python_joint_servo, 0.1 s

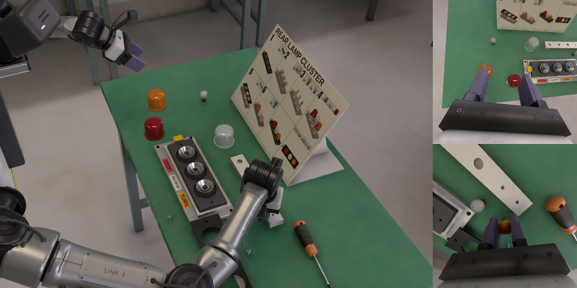R joints 64 31 -59 77 -113 89 -14, 644 -199 883, 13 16 -98, 79 -62 0, 22. L joints 59 73 -46 129 -117 70 41, 498 329 1062, 70 -16 -69, -22 -97 0, 58. Torso joints 279. Base. Camera 169 -932 1979, 30 65 -70, 91 -41 1
right.servo_j([1.124, 0.537, -1.036, 1.344, -1.966, 1.546, -0.238])
right.gripper.move(0.022)
left.servo_j([1.028, 1.280, -0.801, 2.254, -2.046, 1.224, 0.715])
left.gripper.move(0.058)
torso.move(0.279)
base.move(0.000, 0.000, 0.000)

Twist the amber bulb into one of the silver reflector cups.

right.servo_j([1.146, 0.523, -1.055, 1.398, -1.906, 1.583, -0.414])
right.gripper.move(0.012)
